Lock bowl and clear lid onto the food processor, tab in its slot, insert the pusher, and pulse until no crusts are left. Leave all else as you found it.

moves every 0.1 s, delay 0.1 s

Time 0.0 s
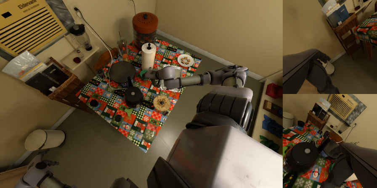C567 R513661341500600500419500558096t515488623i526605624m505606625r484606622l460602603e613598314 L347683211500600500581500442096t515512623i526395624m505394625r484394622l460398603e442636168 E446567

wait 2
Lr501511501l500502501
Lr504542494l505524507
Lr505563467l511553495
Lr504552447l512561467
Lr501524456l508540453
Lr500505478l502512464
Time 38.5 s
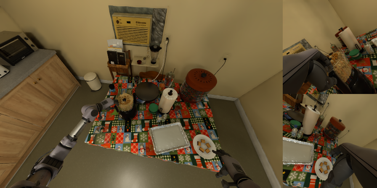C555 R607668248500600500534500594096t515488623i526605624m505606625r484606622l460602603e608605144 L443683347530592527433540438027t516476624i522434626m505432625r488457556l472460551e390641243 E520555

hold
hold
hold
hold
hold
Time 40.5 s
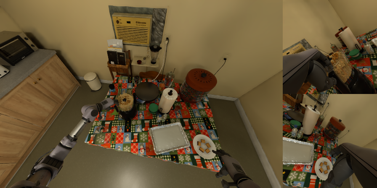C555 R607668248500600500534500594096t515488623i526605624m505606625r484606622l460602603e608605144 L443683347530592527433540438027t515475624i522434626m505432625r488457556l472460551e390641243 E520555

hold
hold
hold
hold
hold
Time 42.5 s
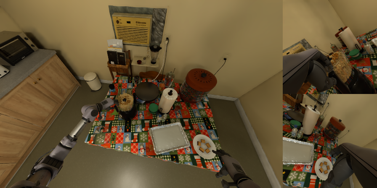C555 R607668248500600500534500594096t515488623i526605624m505606625r484606622l460602603e608605144 L443683347530592527433540438027t515475624i522434626m505432625r488457556l472460551e390641243 E520555

hold
hold
hold
hold
hold
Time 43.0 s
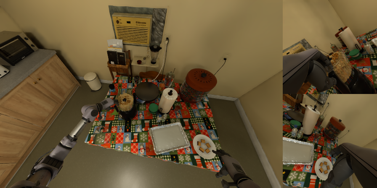C555 R607668248500600500534500594096t515488623i526605624m505606625r484606622l460602603e608605144 L443683347530592527433540438027t515475624i522434626m505432625r488457556l472460551e390641243 E520555

hold
hold
hold
hold
hold
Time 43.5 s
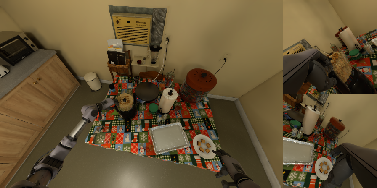C555 R607668248500600500534500594096t515488623i526605624m505606625r484606622l460602603e608605144 L443683347530592527433540438027t515475624i522434626m505432625r488457556l472460551e390641243 E520555

hold
hold
hold
hold
hold
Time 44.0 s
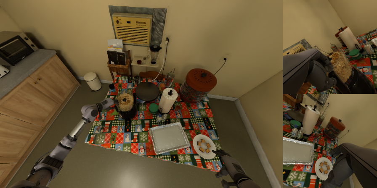C555 R607668248500600500534500594096t515488623i526605624m505606625r484606622l460602603e608605144 L443683347530592527433540438027t515475624i522434626m505432625r488457556l472460551e390641243 E520555

hold
hold
hold
hold
hold
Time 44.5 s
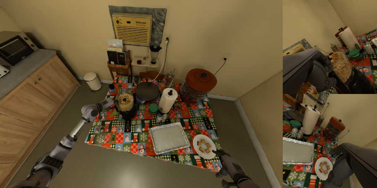C555 R607668248500600500534500594096t515488623i526605624m505606625r484606622l460602603e608605144 L443683347530592527433540438027t515475624i522434626m505432625r488457556l472460551e390641243 E520555

hold
hold
hold
hold
hold
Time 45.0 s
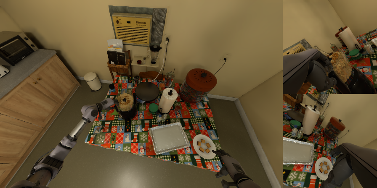C555 R607668248500600500534500594096t515488623i526605624m505606625r484606622l460602603e608605144 L443683347530592527433540438027t515475624i522434626m505432625r488457556l472460551e390641243 E520555

hold
hold
hold
hold
Lt511443465i497536481m500528483
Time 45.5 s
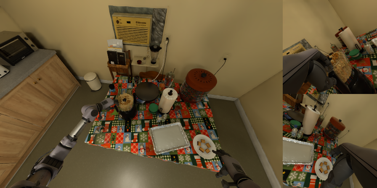C555 R607668248500600500534500594096t515488623i526605624m505606625r484606622l460602603e608605144 L443683347530592527433540438027t515475624i522434626m505432625r488457556l472460551e390641243 E520555

hold
hold
hold
hold
hold
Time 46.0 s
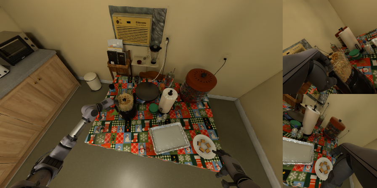C555 R607668248500600500534500594096t515488623i526605624m505606625r484606622l460602603e608605144 L443683347530592527433540438027t516476624i522434626m505432625r488457556l472460551e390641243 E520555

hold
hold
L504499503502500499500
L508500505501501500500
L509502506
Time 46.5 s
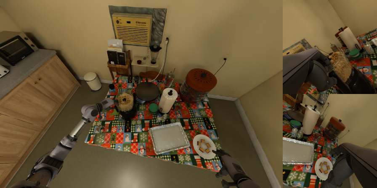C555 R607668248500600500534500594096t515488623i526605624m505606625r484606622l460602603e608605144 L443683347530592527433540438027t516476624i522434626m505432625r488457556l472460551e390641243 E520555

L506503505501501500500t508443466
L502506502
L501507501
L500507501
L499505501
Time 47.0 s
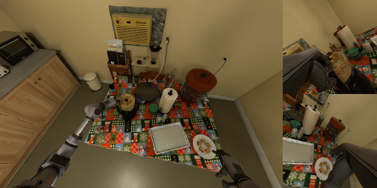C555 R607668248500600500534500594096t515488623i526605624m505606625r484606622l460602603e608605144 L446687349528592526431538439027t515476624i522434626m505432625r488457556l472460551e396644245 E520555

L499503501501500499500
L498503500
L498502500500500500500
L498502501
L499501501500500500500
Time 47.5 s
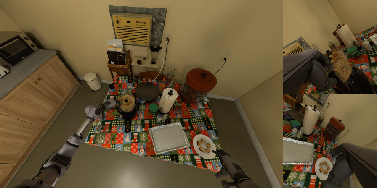C555 R607668248500600500534500594096t515488623i526605624m505606625r484606622l460602603e608605144 L445690349527593525431537438027t515476624i522434625m505432625r488457556l472460551e397644245 E520555

L500500501
hold
Lt510442465i497534482m500527485
hold
hold
